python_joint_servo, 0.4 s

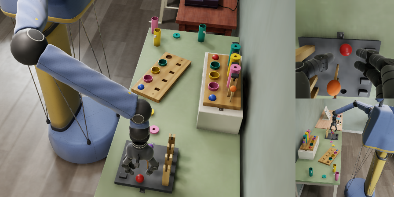R joints 89 68 -121 80 -58 5 -82, 682 -733 95, 0 0 -100, -100 -9 0, 46, tips 0 -35 177, 15 34 178, -15 33 178. Torso joints 874. Base. Camera 946 -1529 1353, -20 68 -70, 96 29 1
arm.servo_j([1.561, 1.189, -2.118, 1.390, -1.014, 0.082, -1.435])
arm.gripper.move(0.046)
arm.move_thumb(0.000, -0.035, 0.177)
arm.move_index(0.015, 0.034, 0.178)
arm.move_middle(-0.015, 0.033, 0.178)
torso.move(0.874)
base.move(0.000, 0.000, 0.000)

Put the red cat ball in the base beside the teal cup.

arm.servo_j([1.506, 1.166, -2.117, 1.352, -0.965, 0.089, -1.439])
arm.gripper.move(0.047)
